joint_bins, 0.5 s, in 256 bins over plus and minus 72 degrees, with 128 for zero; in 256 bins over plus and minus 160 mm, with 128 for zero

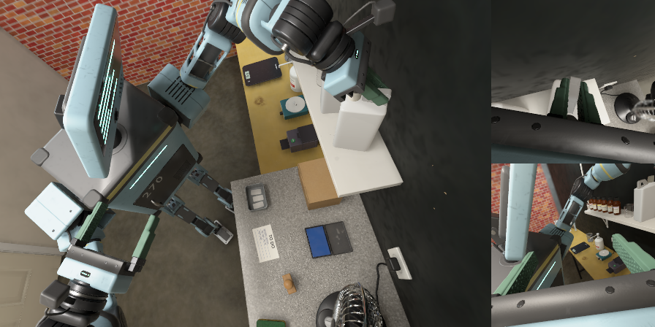R joints 92 28 -22 101 -43 77 -18, 345 -90 565, -37 92 -9, 93 37 -5, 110. L joints -20 145 57 67 -83 76 43, 618 371 550, 67 24 -71, 33 -94 -1, 13. Torso joints 484. Camera 663 22 954, -41 22 -89, 79 58 -22

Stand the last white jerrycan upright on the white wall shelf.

128 128 128 128 128 128 128 255 127 127 127 129 128 126 129 0 128
